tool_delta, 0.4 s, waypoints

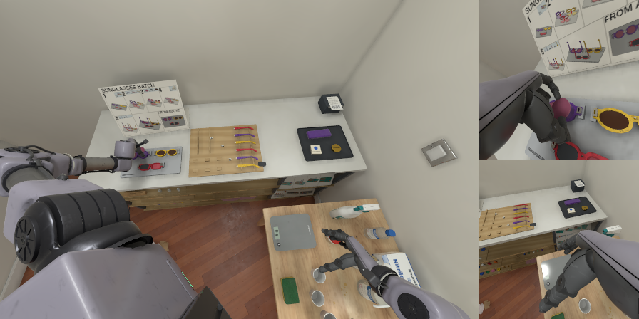R 268 583 -40, -57 82 -3, 44 34 83, 96, tips 15 -12 123, 26 105 124, 5 106 125, -16 106 122, -40 102 103. L -558 815 433, 0 100 4, 70 2 -72, 22, tips 15 -21 108, 23 -71 110, 5 -45 64, -12 -43 57, -28 -40 52. Base. Head 46 65. Camera 1727, 0 91 42, 100 0 0

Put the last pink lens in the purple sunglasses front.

R500499500500500500500t500500500i500500500r500500500 L485475558498497500485t501496499i500504498m500500499r500500499l501501500 B500500500
